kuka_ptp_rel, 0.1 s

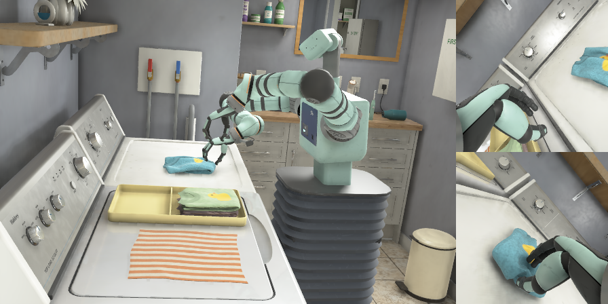R joints 80 41 -82 129 68 -125 150, 440 -51 21, 29 -1 -96, 96 -4 29, 28, tips 13 19 105, 17 60 105, 4 60 105. L joints 116 77 -94 126 98 -77 97, 461 172 163, 0 0 -100, -100 8 0, 26, tips 13 -20 104, 18 -58 105, 3 -59 105. Torso joints 269. Base. Camera 676 1701 529, -16 -95 -26, -99 14 8

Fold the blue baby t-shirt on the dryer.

R: PTP_REL {A1 1.85, A2 0.81, A3 0.87, A4 0.23, A5 3.00, A6 0.79, A7 -0.70}
R: GRIP(28.2)
L: PTP_REL {A1 -0.54, A2 -1.73, A3 0.39, A4 -0.30, A5 -0.82, A6 0.93, A7 -0.57}
L: GRIP(26.6)
